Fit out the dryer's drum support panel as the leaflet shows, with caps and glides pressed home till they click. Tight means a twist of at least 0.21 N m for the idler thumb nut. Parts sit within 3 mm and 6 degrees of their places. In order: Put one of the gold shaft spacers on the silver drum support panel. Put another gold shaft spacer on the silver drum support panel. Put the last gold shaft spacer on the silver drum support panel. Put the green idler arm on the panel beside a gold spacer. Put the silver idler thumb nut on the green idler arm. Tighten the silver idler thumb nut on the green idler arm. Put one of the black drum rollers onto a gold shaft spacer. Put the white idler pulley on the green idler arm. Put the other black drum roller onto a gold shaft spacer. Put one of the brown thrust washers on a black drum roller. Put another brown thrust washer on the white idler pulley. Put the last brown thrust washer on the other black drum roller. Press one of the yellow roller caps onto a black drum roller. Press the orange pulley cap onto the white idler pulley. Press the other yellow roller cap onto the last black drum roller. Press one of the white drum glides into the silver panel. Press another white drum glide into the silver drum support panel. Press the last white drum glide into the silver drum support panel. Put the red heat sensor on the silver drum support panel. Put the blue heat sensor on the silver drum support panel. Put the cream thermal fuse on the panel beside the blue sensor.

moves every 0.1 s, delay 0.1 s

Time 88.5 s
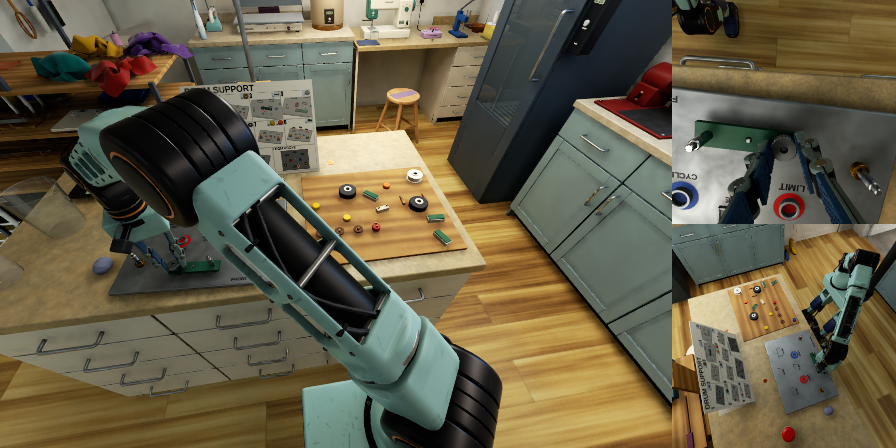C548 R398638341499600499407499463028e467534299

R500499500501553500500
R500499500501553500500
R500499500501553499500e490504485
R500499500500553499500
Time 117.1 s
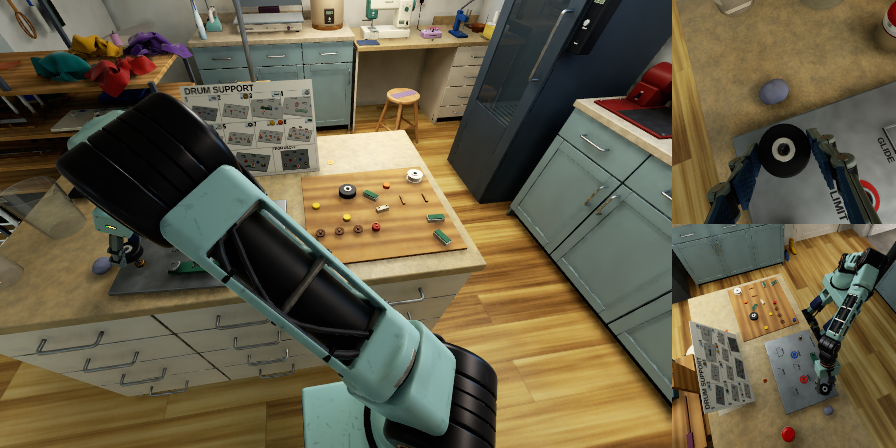C548 R372631346453588500500500600057e464533293

R501505500
R500505500
R500505500
R500505500
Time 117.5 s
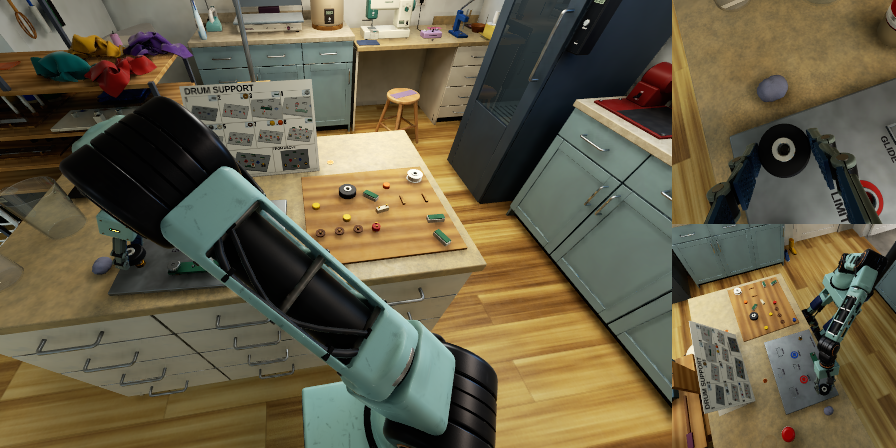C548 R372634346453588500500500600057e464534293

R500506500
R500506500
R500505500
R500505500
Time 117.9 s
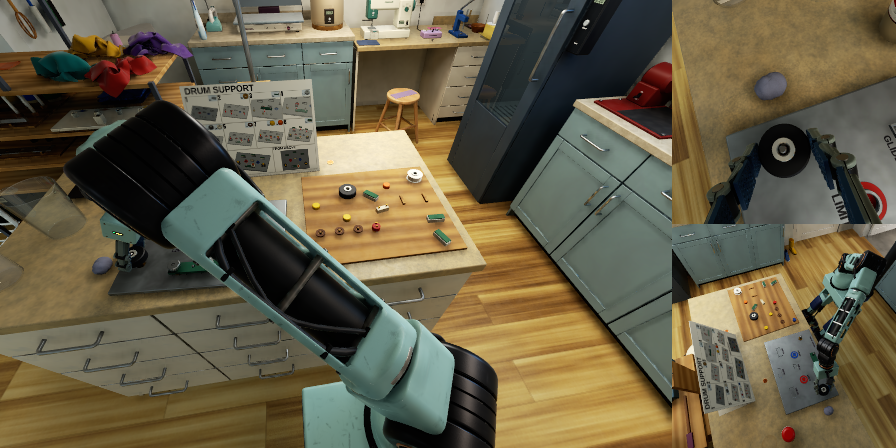C548 R372636346453588500500500600057e464535294

R500505500
R500504500
R500503500
hold
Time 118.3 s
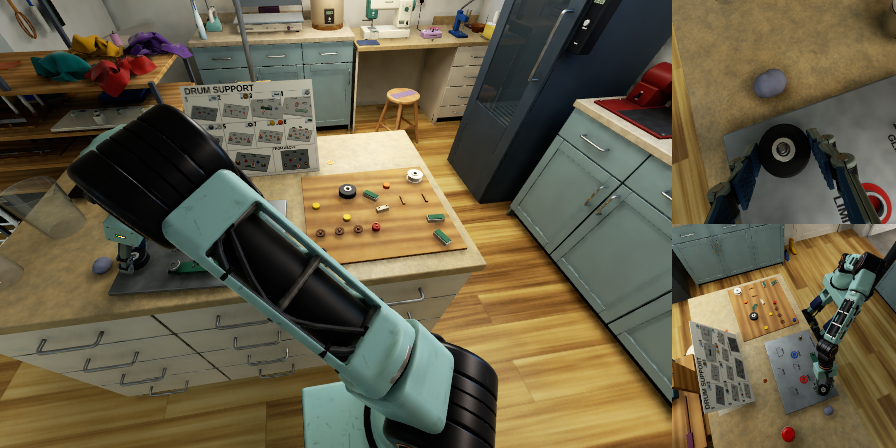C548 R372638346453588500499500600057e463536294

hold
R500501500500500499510
hold
hold
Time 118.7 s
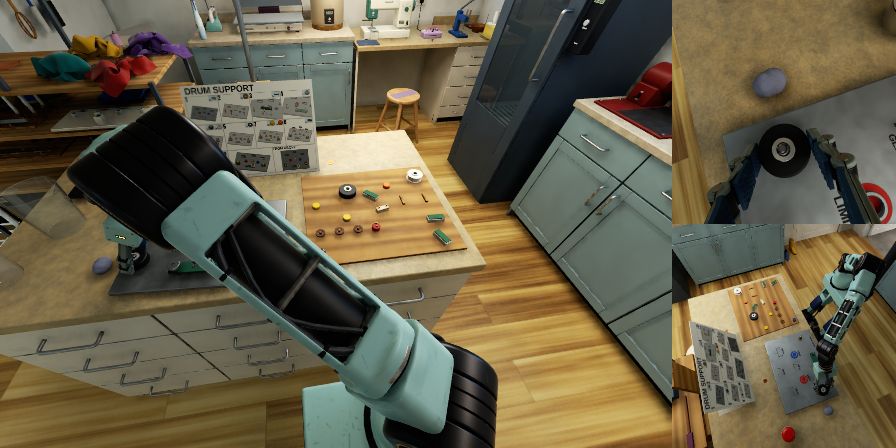C548 R372639346453588500500500600059e463536295

hold
R500496500
R500487500500500501500
R505478502500501501500
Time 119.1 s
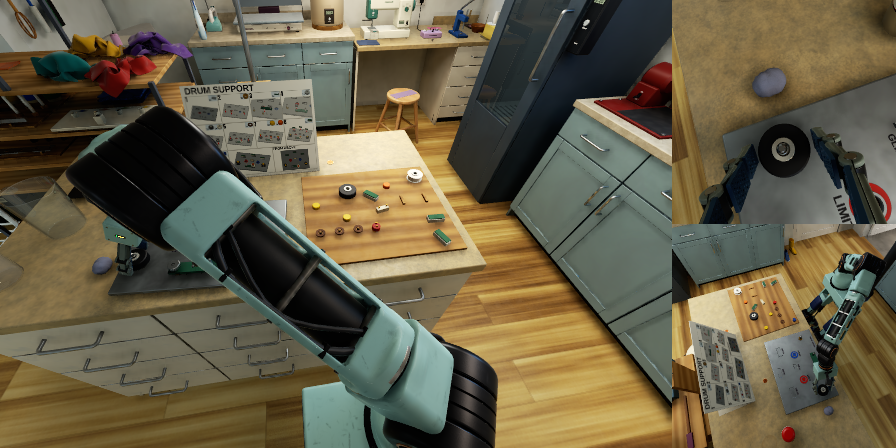C548 R372637346453588500500500600067e463536294

R518474508500502500500
R531477514500503500500
R542487520500505500500e521480500
R547496523499505500500e520484503
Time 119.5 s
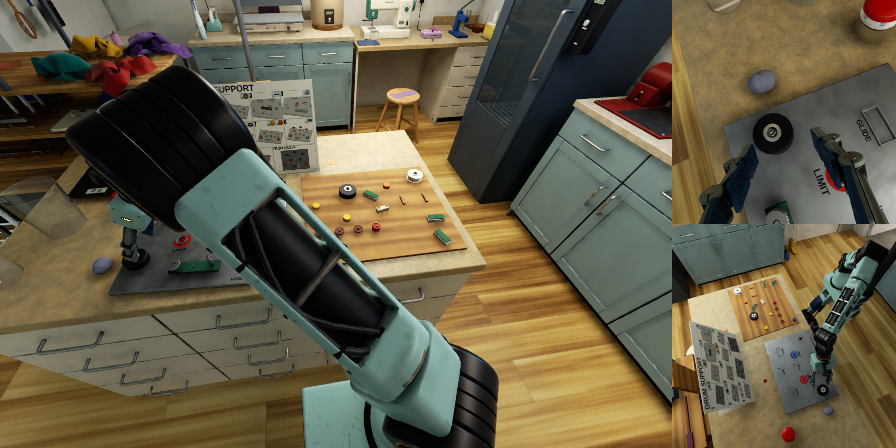C548 R382627351452588502504500600067e469528293

R548500523499504499500e521486507
R550500524500505499500e522486508
R548500522500505500500e521488507
R549501522500504499500
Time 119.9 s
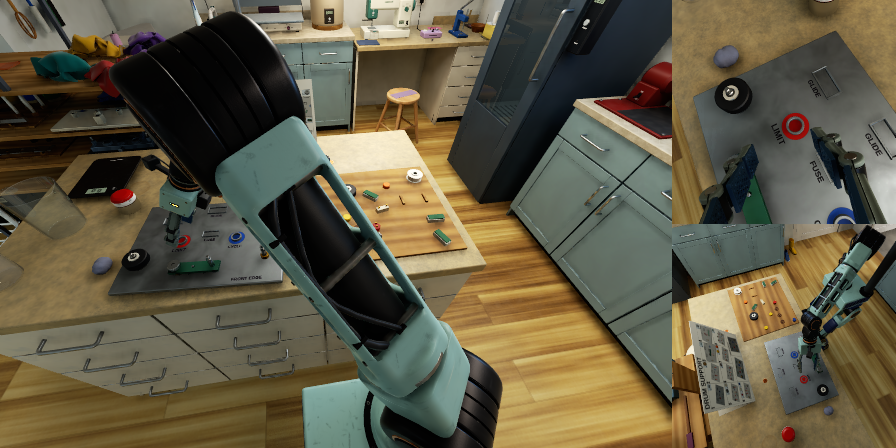C548 R403627361453588505511500599067e479521295

R549501523500504499500
R548501523500505500500
R549501523499505500500
R549500523499505499500
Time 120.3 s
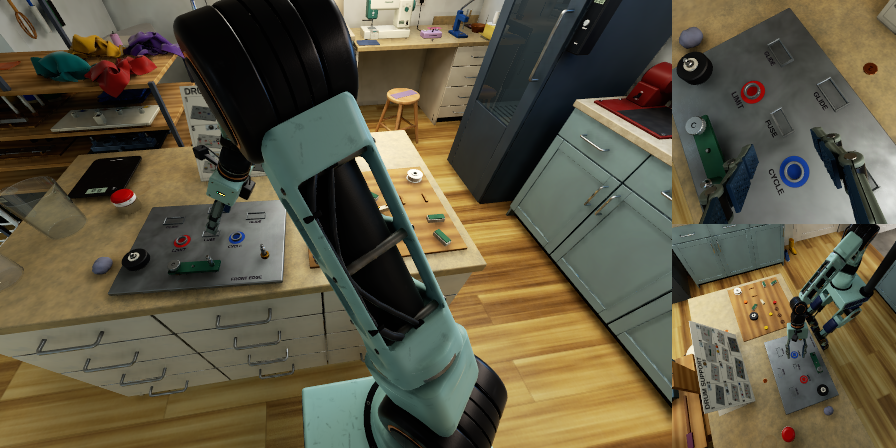C548 R425627371453588509518500598067e488517299

R549501523500505499500
R548501522500504499500
R549500523500505500500
R548501523500505500500
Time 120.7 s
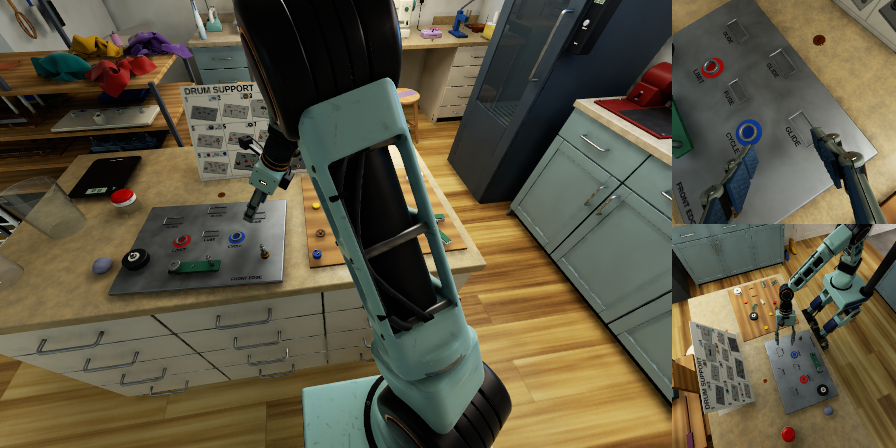C548 R446627381454588512525500597067e496516303

R548501522500505499500
R548501522500505499500
R549500523500505500500e511504513
R548500522500504500500
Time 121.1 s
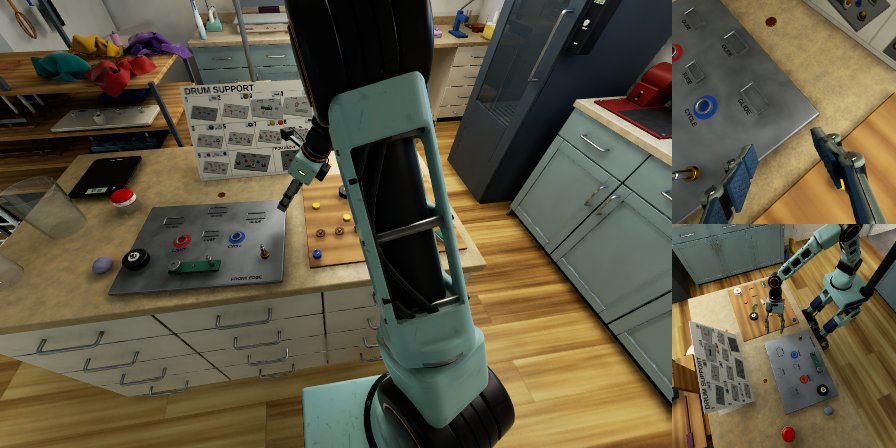C548 R468628391455588515532500595067e503516308

R548501522500504500500
R549501523500505500500
R549500524500505500500
R547501522500505499500
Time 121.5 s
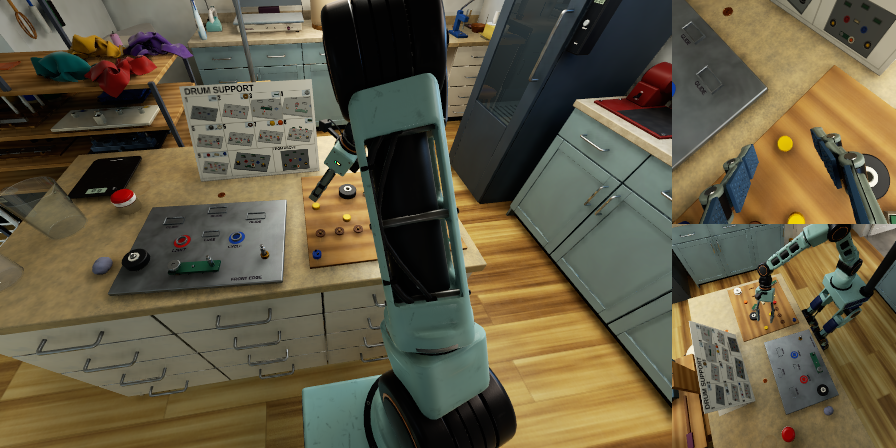C548 R489628402456588518539500592067e509519315

R549501523500505499500
R548501522500505500500
R549501522500505500500
R548500523500505500500
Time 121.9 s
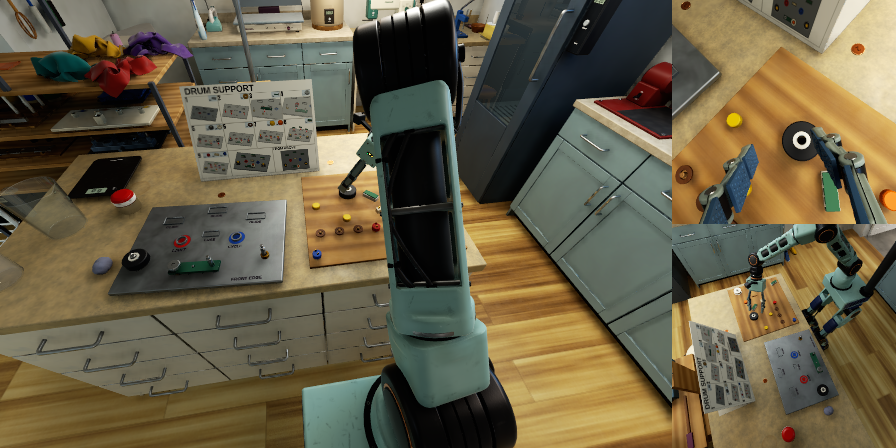C548 R511628412458588521545501589067e516524323

R549500523501505500500
R549501523501505500500e519519518
R548501523501505500500
R548501523500505500500
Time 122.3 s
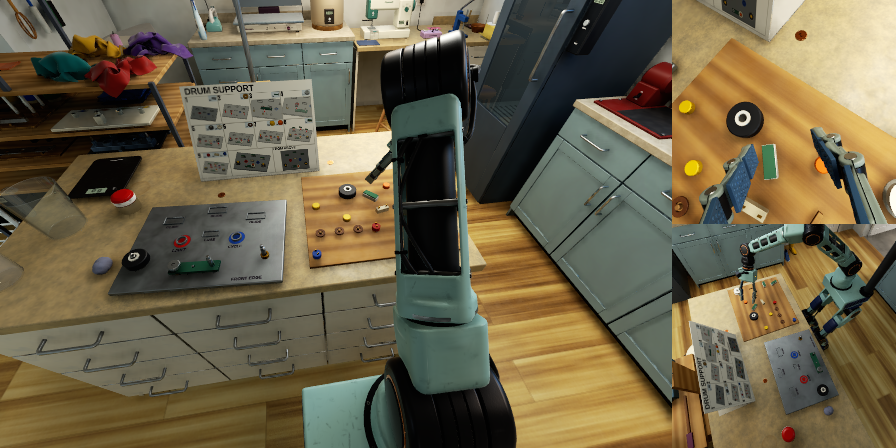C548 R532628422459588524551501586067e525531331

R549500523500505500500
R548501522501505500500
R544502521501505500500
R539503519501504500500
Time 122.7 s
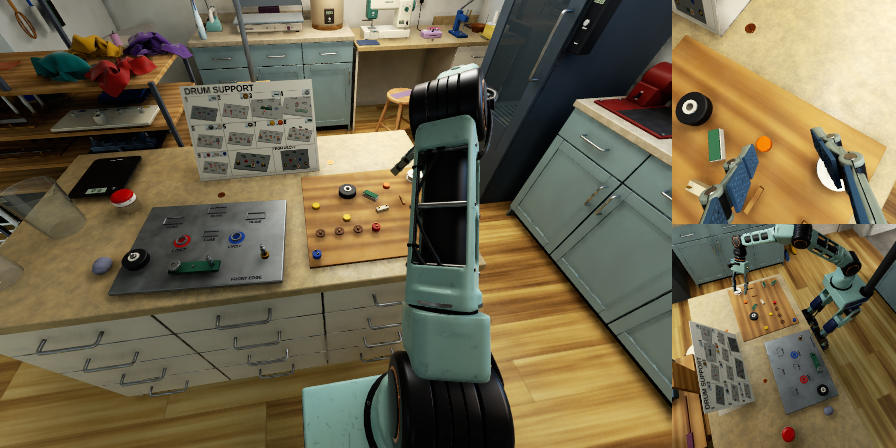C548 R554629432461588526558501582067e537543339

R532506515501503499500
R523509511
R513509507
R506509503
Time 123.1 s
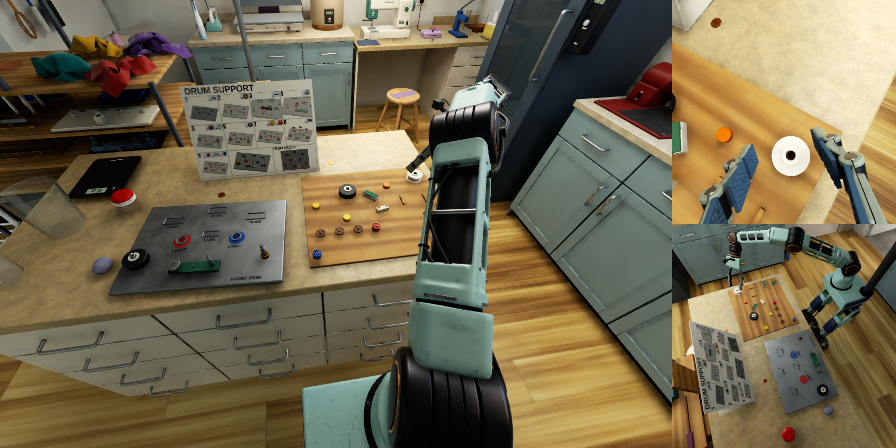C548 R566631438462588528560501580067e549555343

hold
hold
hold
hold
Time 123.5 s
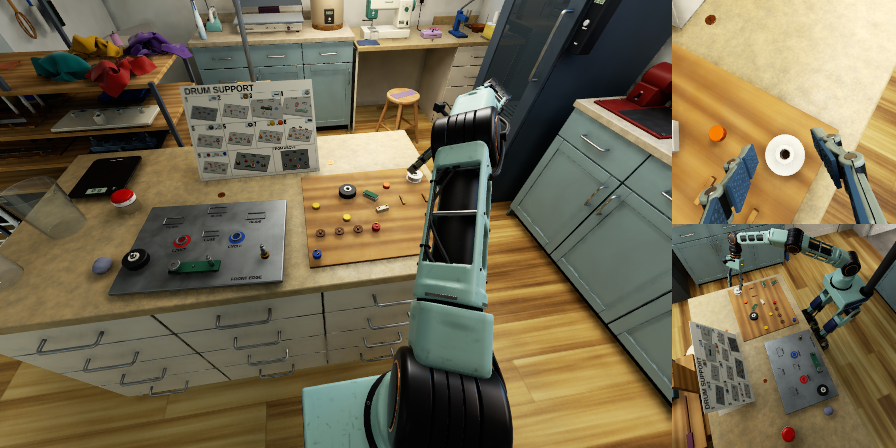C548 R567633438462588529560500580067e550557343

R500504499
R499508499
R499513499
R499517498
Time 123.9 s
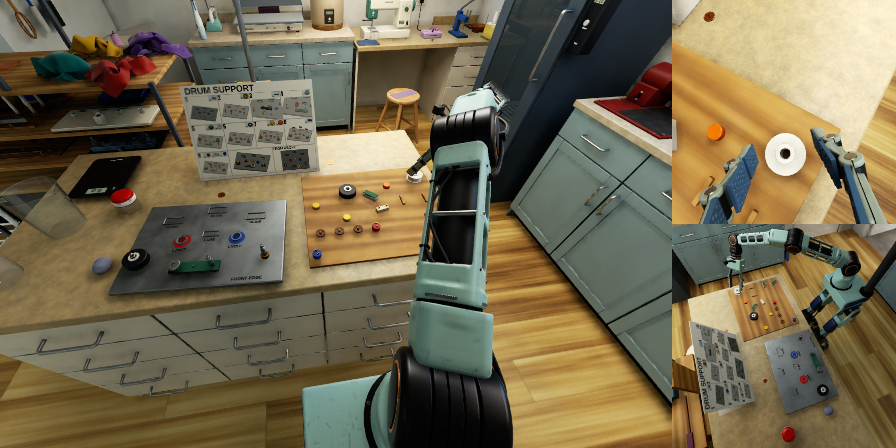C548 R567635438462588529560500580067e550557344

R499517498
R499514500
R500509500
R500506500
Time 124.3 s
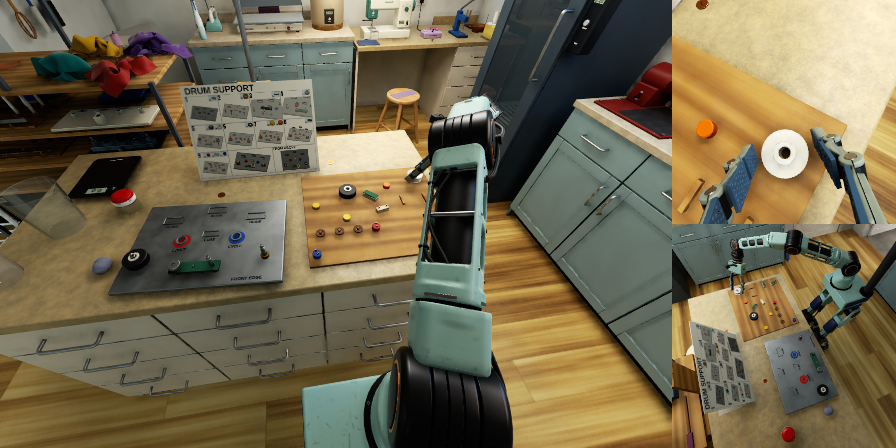C548 R566642437462588529560500580067e549559344

hold
R500501500
R500500500500500500479
hold
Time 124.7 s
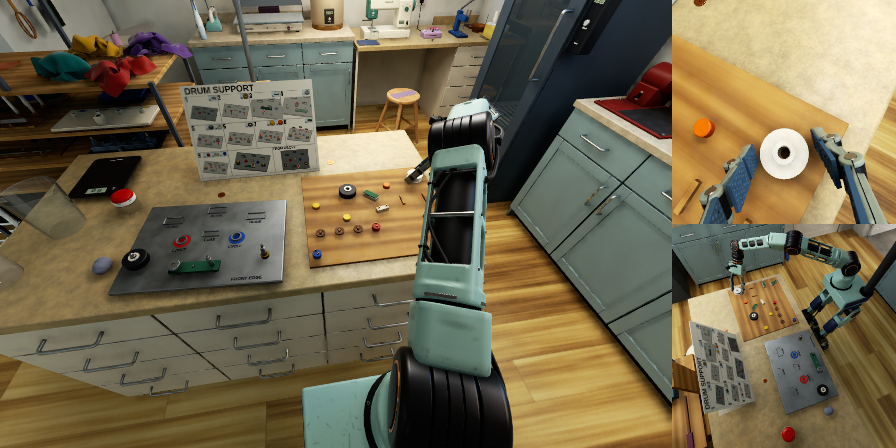C548 R566643437462588529560500580067e549559345

hold
hold
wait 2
R500500500500500500494
hold
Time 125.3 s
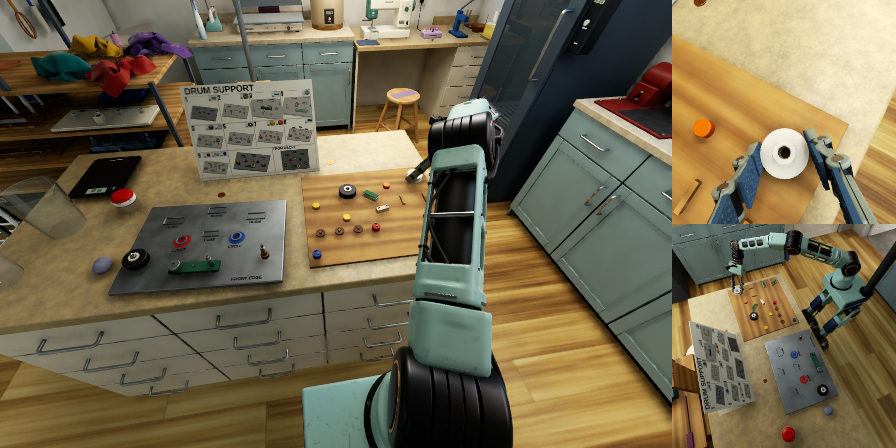C548 R566643437462588529560500580050e549560345

hold
hold
hold
R500490499
R497481498
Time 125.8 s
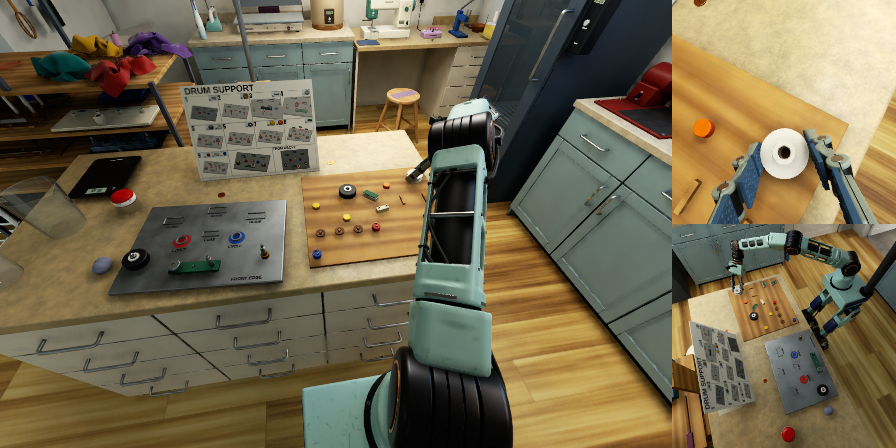C548 R566643437462588528560500580050e549559344

R483476489500497500500e483476494
R468477480500494500500
R459483474499493500500
R456491472499492500500
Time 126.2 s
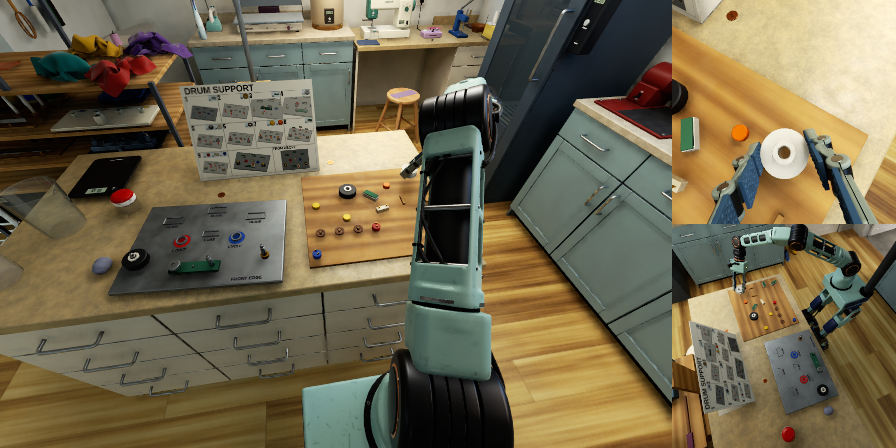C548 R557633431461588527556499583050e543549341

R454495471499492500500
R454495470499493500500
R454495470499493500500
R455496471499492500500
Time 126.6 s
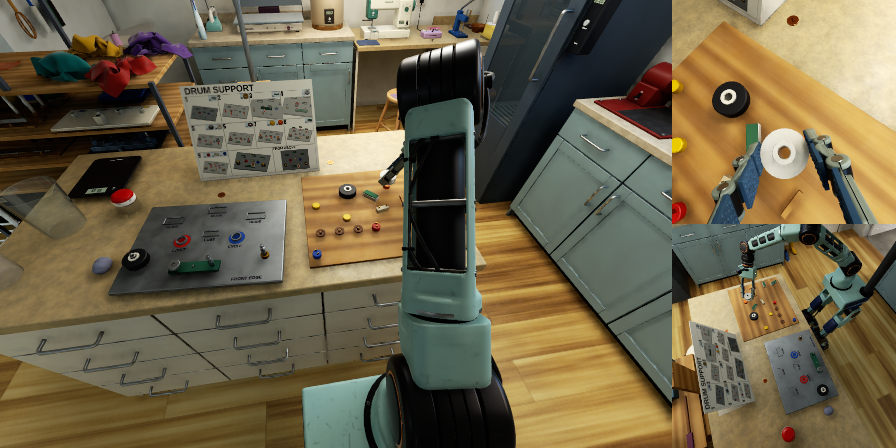C548 R537631418458588523547499588050e530534333

R453496471499492500500e477480480
R453495470499492500500e478481479
R454495470499492500500e481482479
R454495471499493500500
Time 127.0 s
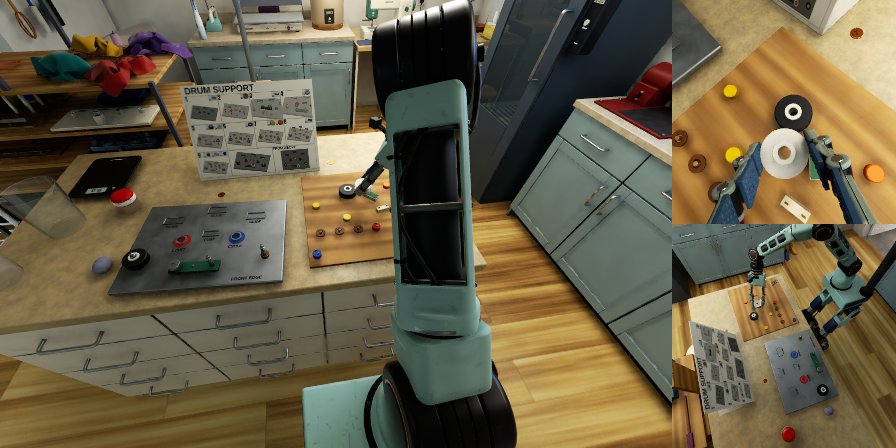C548 R516629405456588517536499593050e521524324

R454496471499493500500
R454496471500492500500
R455495471500493501500
R454495470499493501500
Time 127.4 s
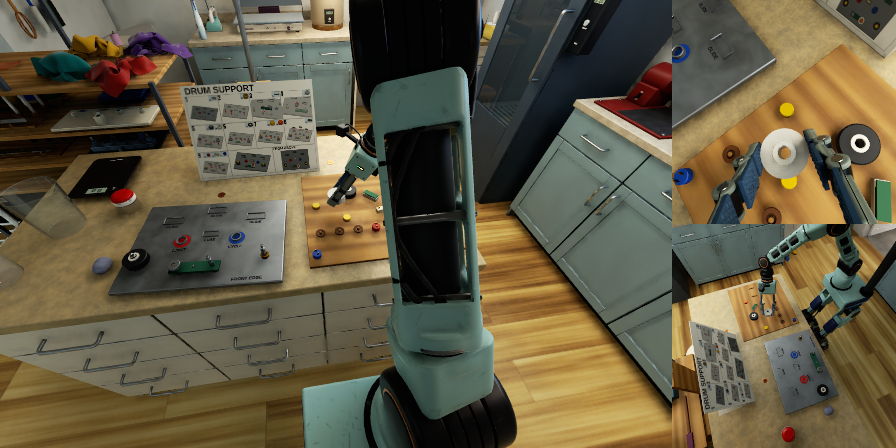C548 R496627392455588513526499597050e514517313

R453496470499492500500
R455496472500492500500
R454495471499493501500
R454495470499493500500
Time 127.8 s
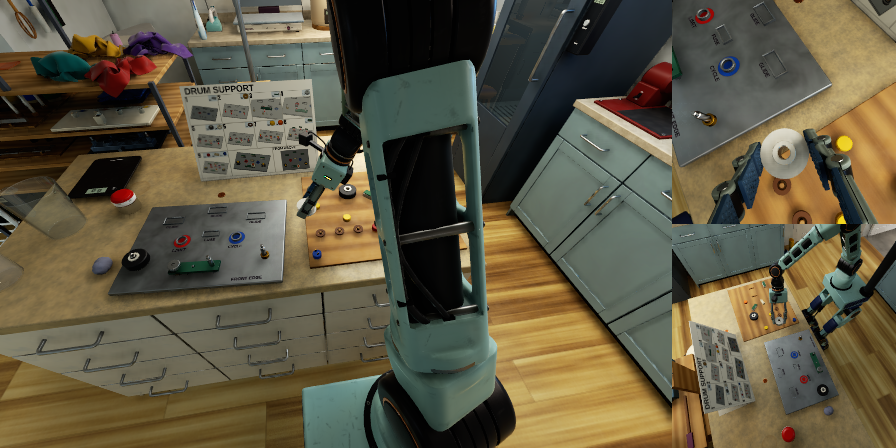C548 R476625379454588507515500599050e510512304

R454495470500493500500
R454496471500493500500
R454495471500492501500
R454496471500492501500
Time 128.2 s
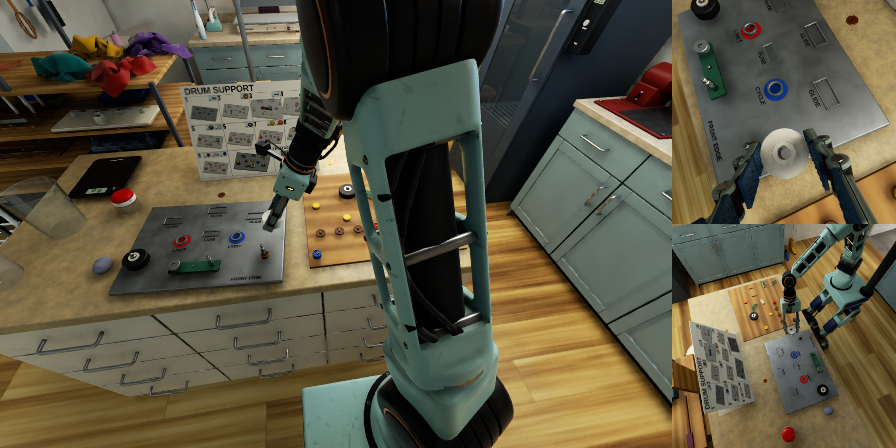C548 R455623366453588502504500600050e506509297

R453495470500493501500
R454495471500493500500
R456496472499493500500
R460498474500494500500
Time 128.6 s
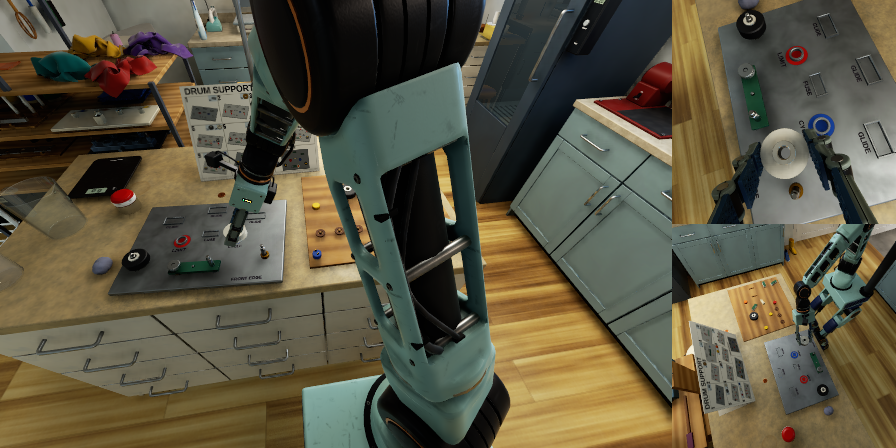C548 R435621353454589496492500600050e502508292

R467501478500495501500e486503494
R474505483500497501500e487504496
R484508490
R493508496
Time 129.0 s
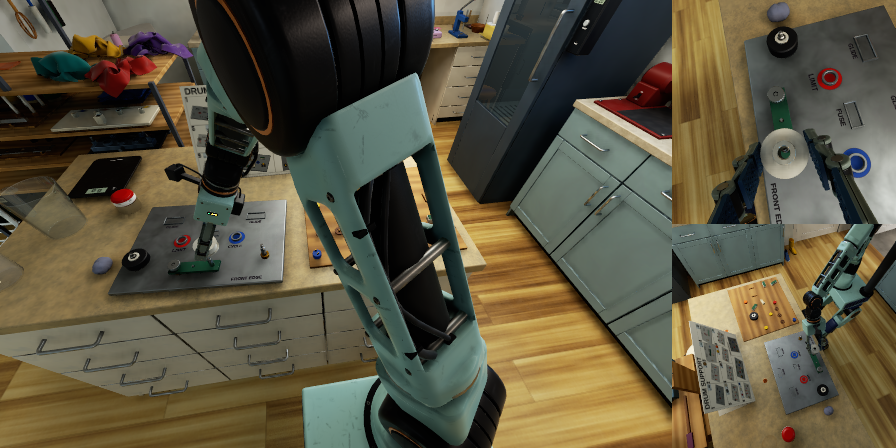C548 R422623344454588493486500599050e496510290

R498505499
hold
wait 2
R500501500
R500503500
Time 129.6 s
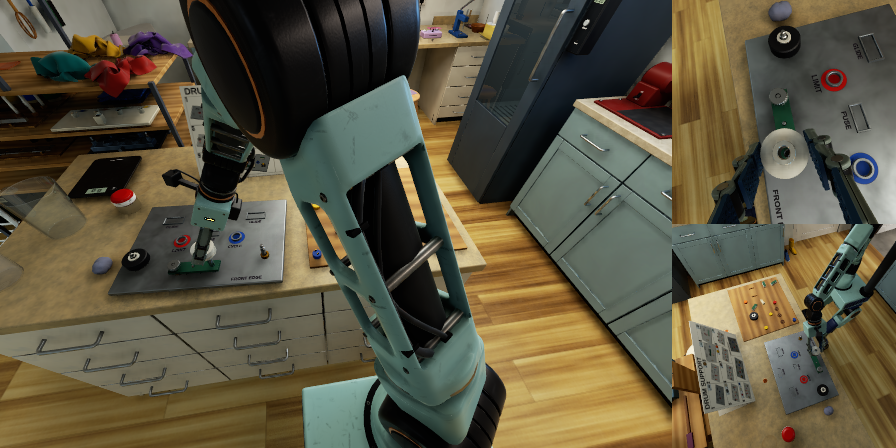C548 R421624343453588493487500599050e494511290

R500505500
R500506500
R500506500
R500505500
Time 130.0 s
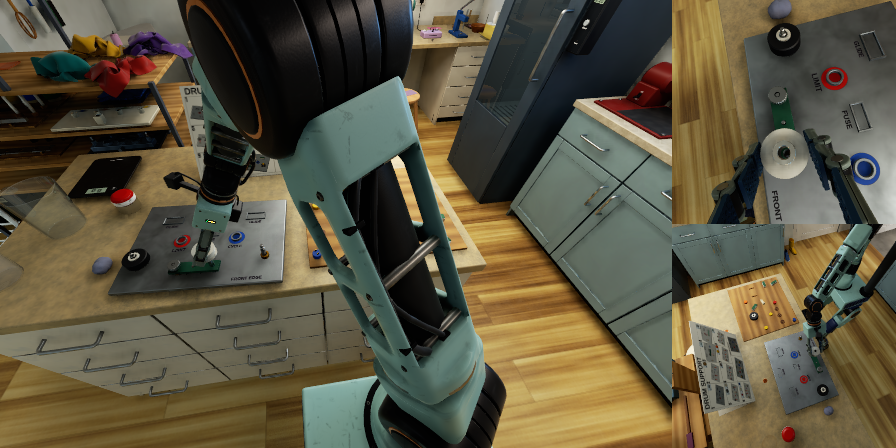C548 R421626343453588493487500599050e494511291

R501505500
R501506500
R500506500
R500505500
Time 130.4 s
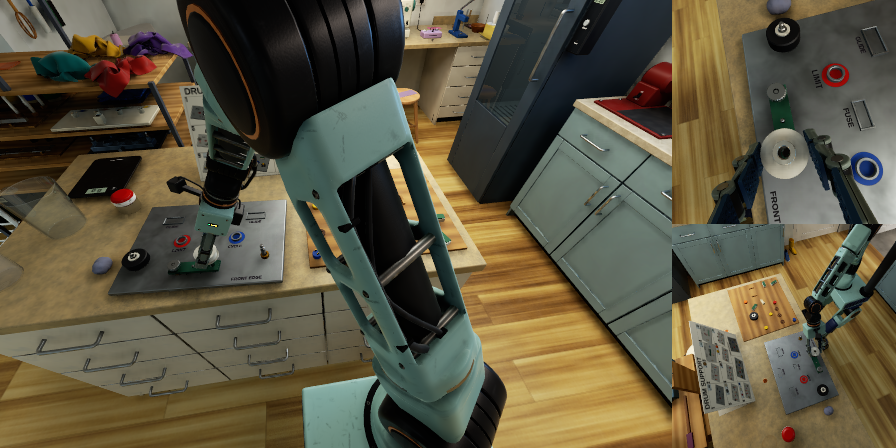C548 R421629343453588494487500599050e493512292

R500505500
R500506500
R500506500
R500506500
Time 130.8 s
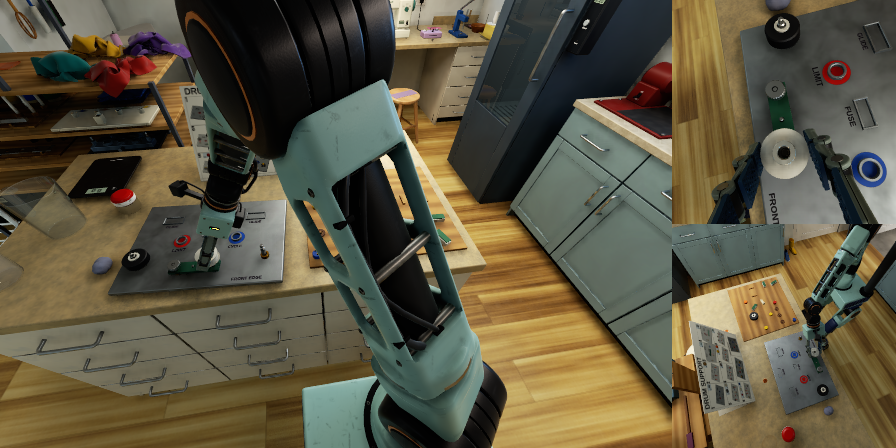C548 R421631343453588493487500599050e492513294

R500505500
R500505500
R500505500
R500506500
